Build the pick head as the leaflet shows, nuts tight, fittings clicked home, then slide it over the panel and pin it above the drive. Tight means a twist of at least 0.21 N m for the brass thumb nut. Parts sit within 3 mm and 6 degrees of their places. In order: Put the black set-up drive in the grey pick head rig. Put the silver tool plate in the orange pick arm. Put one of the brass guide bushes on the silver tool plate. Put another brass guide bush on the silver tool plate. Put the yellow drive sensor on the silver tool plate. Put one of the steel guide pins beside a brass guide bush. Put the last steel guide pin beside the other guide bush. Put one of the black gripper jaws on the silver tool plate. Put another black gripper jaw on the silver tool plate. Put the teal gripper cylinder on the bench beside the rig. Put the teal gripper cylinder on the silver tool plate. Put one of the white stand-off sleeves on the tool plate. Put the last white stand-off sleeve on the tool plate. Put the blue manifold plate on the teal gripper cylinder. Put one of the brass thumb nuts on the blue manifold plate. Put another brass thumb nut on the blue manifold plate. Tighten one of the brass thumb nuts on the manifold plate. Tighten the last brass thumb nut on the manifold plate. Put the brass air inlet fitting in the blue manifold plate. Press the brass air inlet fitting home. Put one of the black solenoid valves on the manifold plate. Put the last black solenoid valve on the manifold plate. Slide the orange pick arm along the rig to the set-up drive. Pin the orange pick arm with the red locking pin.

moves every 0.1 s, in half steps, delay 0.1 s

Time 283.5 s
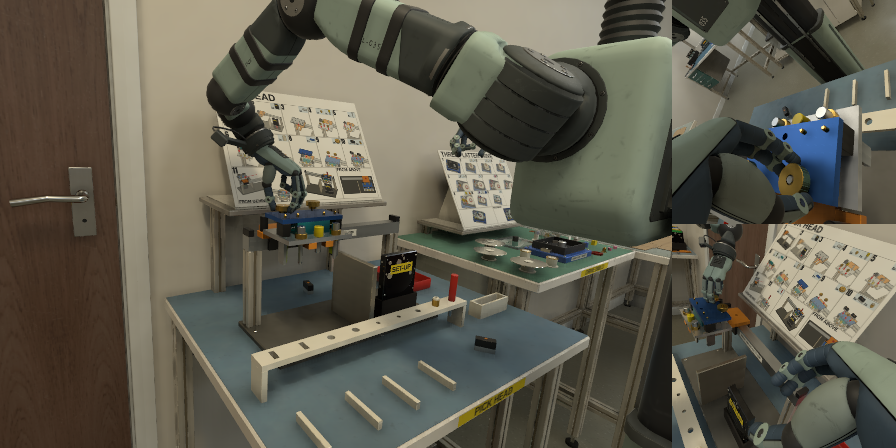C512 R578502476478582447409501541035t512515604i520563605m505564605r491534555e681470479 L477534435502600500401502512022t510478604i520443606m504443606r491464547e490456391

L500502496498458501500t500503500i500498500m500498500
L500502496498430501500t501506500i500493499m500493499r500501502
L499500498498406501500m501492499r500501504
L499500498498396501500i500496500r500501504
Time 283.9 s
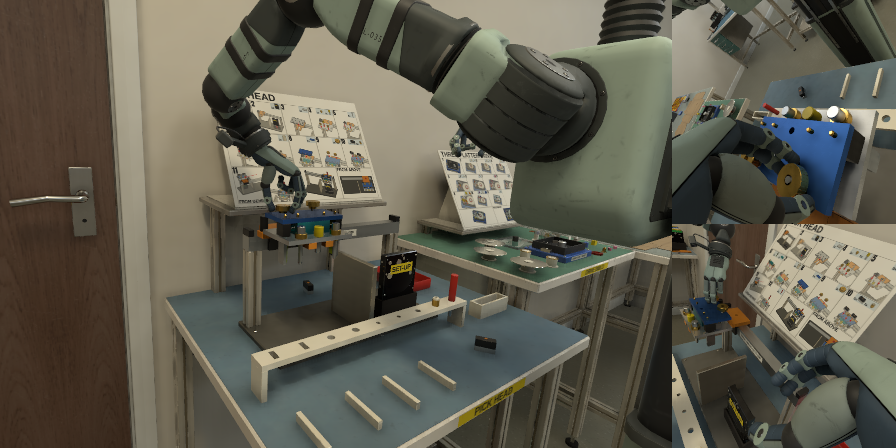C512 R578502476478582447409501541035t512515604i520563605m505564605r491534555e681470479 L477534434501600500401501484027t511481604i520441606m504441605r491464547e490453386

L501500497498394501500t501502500m501497500r500501505
L503500498498396501500t502501500m501501500r500501504
L502500499498394501500r500501504
L500502500499394503500t501500500i499500500
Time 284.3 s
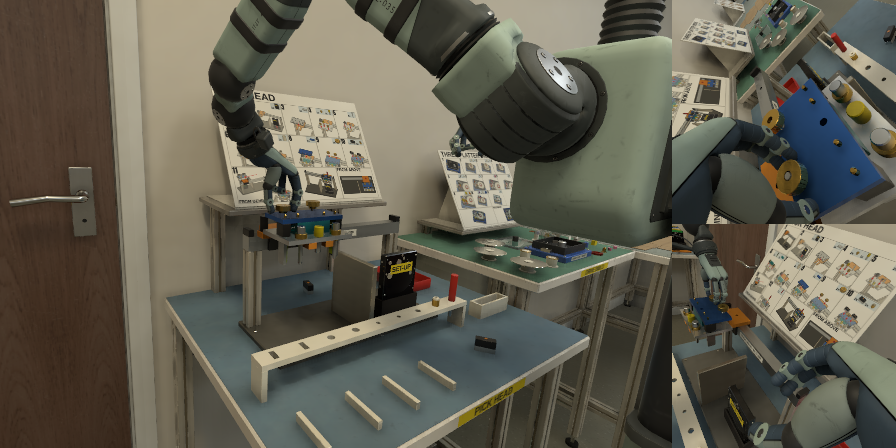C512 R578502476478582447409501541035t512515604i520563605m505564605r491534555e681470479 L477534434501600499439500420036t512485604i520437605m505435605r491466553e494442375

L498502501499394503500e534462475
L500502500499394503500
L499502498499394503500
L498500501499396503500
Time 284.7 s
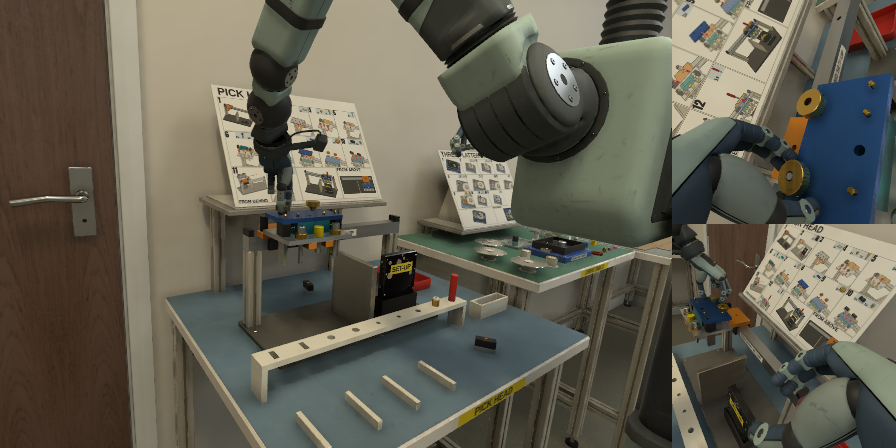C512 R578502476478582447409501541035t512515604i520563605m505564605r491534555e680470480 L477534434502600499512498401035t513485604i520438605m506436605r491466555e502433370

L501498502501398502500
L504498502501400502500
L504498502501400502500t500500501
L503498501498396501500
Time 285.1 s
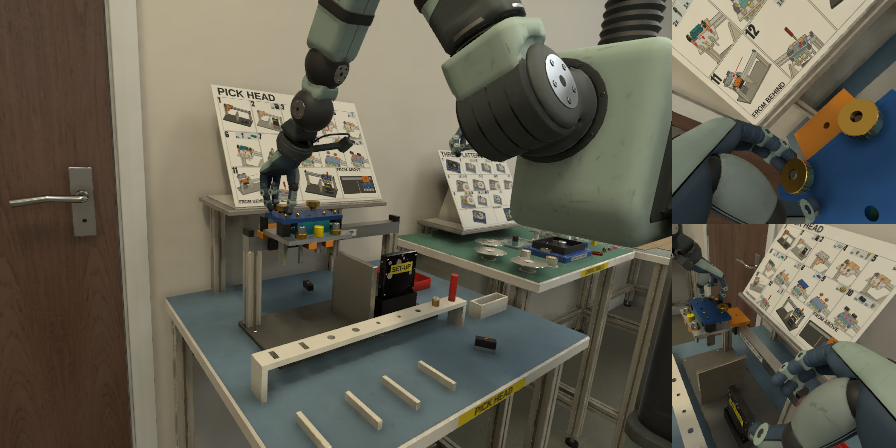C512 R578502476478582447409501541035t512515604i520563605m505564605r491534555e680470480 L477534434501600499581498441035t513485604i519437605m506436605r491466555e520427388

L501498502500394500500
L501498502501392502500
L502500499501392502500
L501500497500392500500
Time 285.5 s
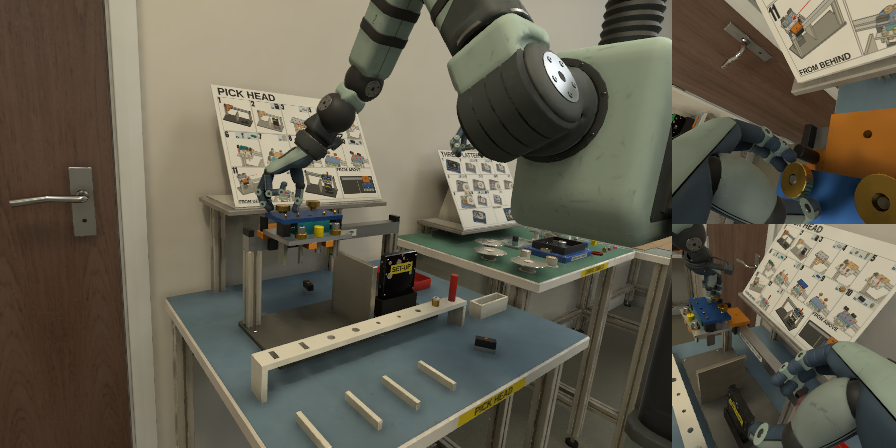C512 R578502476478582447409501541035t512515604i520563605m505564605r491534555e681470479 L477534434501600499600499503035t513485605i519437605m506436605r491466555e529430401

L501500497500394500500
L501500497500410500500
L501500497500430500500
L501500497500452500500
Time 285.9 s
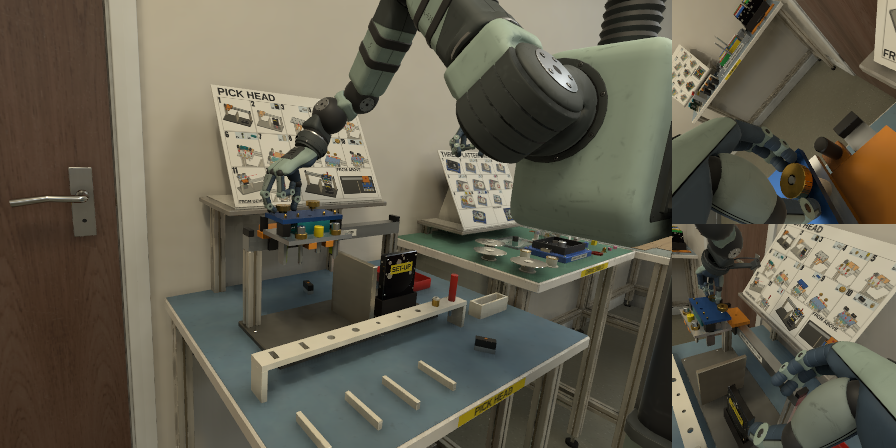C512 R578502476478582447409501541035t512515604i520563605m505564605r491534555e681470479 L477534434501600500568500573035t513485605i519437605m506436605r491466555e527441413

L502502496499468498500
L500500496499482498500
L500500496t500500499
hold
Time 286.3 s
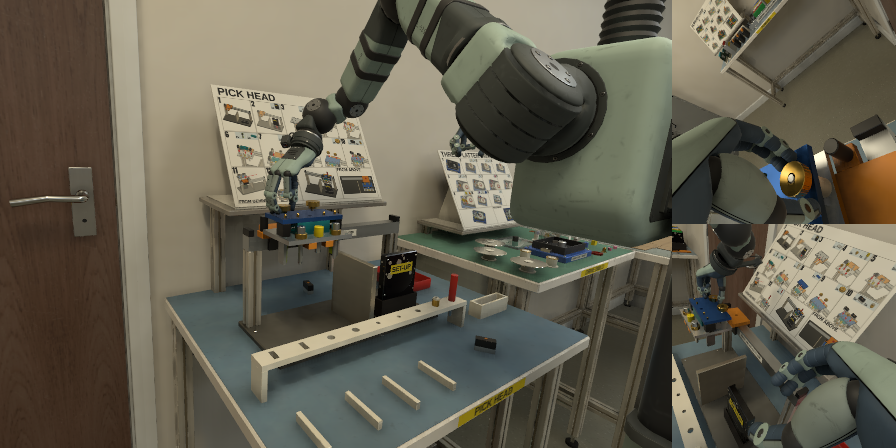C512 R578502476478582447409501541035t512515604i520563605m505564605r491534555e681470479 L477534434501600499551500586035t512485605i519437605m506436605r491466555e526444415

L501500497500500500500
hold
Li501500500
Lt500496500i500504500m499504500
Lt500493500i500508500m499507500
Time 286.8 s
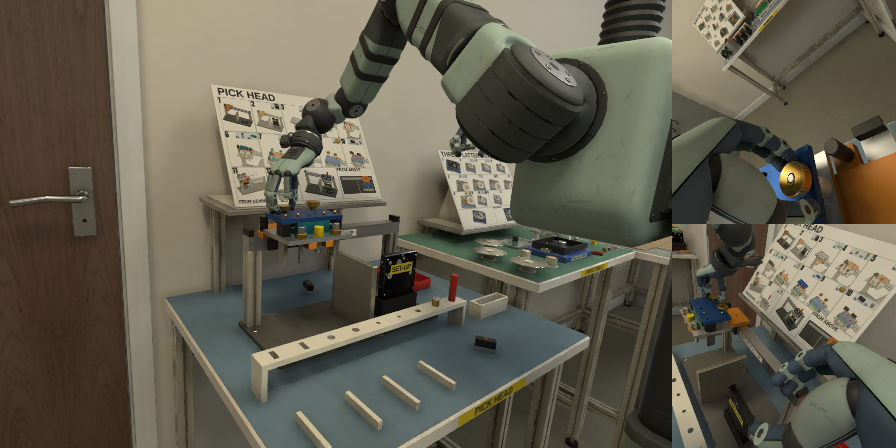C512 R578502476478582447409501541035t512515604i520563605m505564605r491534555e681470479 L477534434501600499551500586035t513485604i520437605m506436605r491466555e526444415

L498498497t500490500i500511500m500510500
Lt500490500i500511500m500511500
Lt500498500i500501499m500503500
Lt501489497i499505498m500502498r500500499
